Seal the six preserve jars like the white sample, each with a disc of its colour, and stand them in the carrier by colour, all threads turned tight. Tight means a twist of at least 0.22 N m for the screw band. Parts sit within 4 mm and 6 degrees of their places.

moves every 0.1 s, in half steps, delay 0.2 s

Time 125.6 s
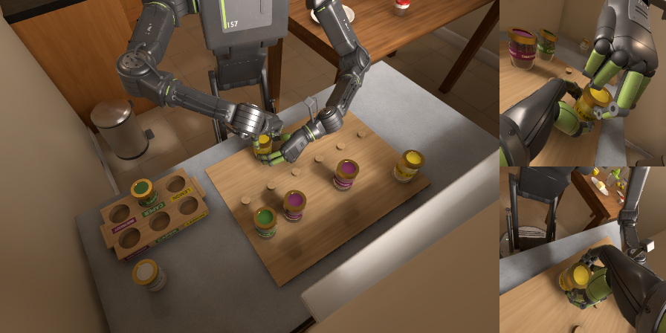C556 R501678393499600500565500576051t515514624i524581625m506581625r491540559l479539553e417616398 L503692393417549526530500596050t516485624i524419625m507419625r490457556l478459551e584669471

R500498500499582499500r500501499l500501499e461446512
R500498500499574499500
R500498500499564499500e497440506
R500498500499554499500t501532492i498482497m500485496r500501499l500501499e503458503
R500498500500552500500e499488501
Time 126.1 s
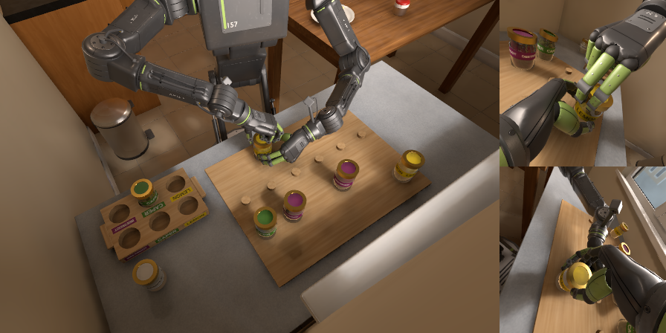C556 R501679393499600500600501506051t516514624i524581625m506580625r490542557l478541551e407602401 L503692393417549525530500596050t516485624i524419625m507419625r490457556l478459551e584670471

R499498501501556499500
R499498501500560500500
R500498500500564500500
R500498500499572499500
R499498499499586499500
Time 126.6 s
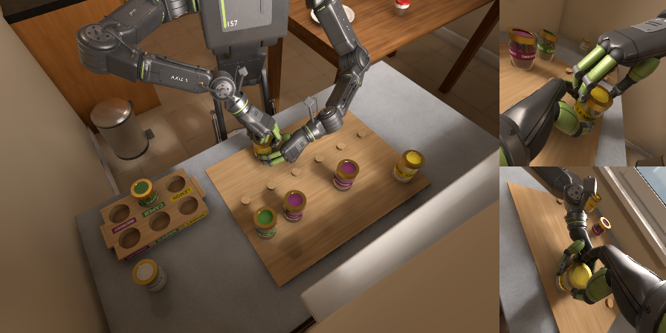C556 R500679393499600501589501455051t515514624i524580625m507580625r490542556l478542551e407605401 L503692393417549526530500596050t516485624i524419625m507419625r490457556l478459551e584669471

R500498497500598500500e567528481
R501498499500604500500
R500498500499604501500e598524484
R499498499499604501500i498485497m499487497r500501500
R497498500499592501500e584510495
